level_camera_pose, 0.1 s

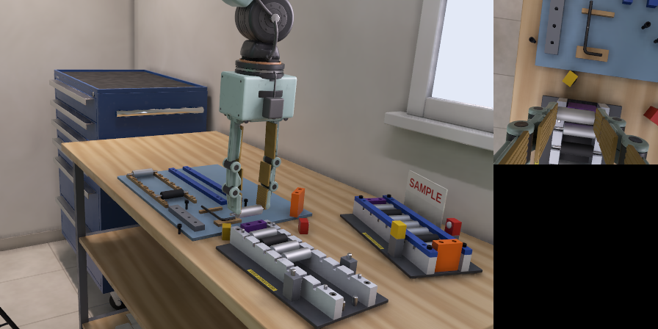R 25 325 906, -1 100 1, 84 0 55, 55. Base. Camera 429, 2 27 96, 100 -6 0
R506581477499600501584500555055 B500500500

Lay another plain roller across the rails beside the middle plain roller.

R516580463500600500584500555044
